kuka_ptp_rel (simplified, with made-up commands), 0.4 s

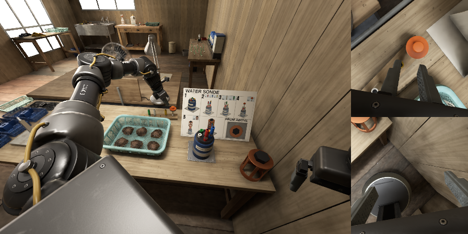R joints 159 4 -122 131 -47 36 -158, 369 -125 359, 19 -23 -95, 6 -97 25, 110. L joints 106 60 -121 70 -53 15 -92, 618 561 145, 36 -12 -92, -31 -95 0, 27. Torso joints 669. Head 40 41. Camera 115 55 633, 58 49 -65, 64 -76 0

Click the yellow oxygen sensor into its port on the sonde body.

R: PTP_REL {A1 0.03, A2 0.03, A3 0.04, A4 0.07, A5 0.01, A6 -0.01, A7 0.06}
L: PTP_REL {A1 -4.97, A2 -1.13, A3 -0.89, A4 -4.34, A5 5.16, A6 1.78, A7 -1.67}
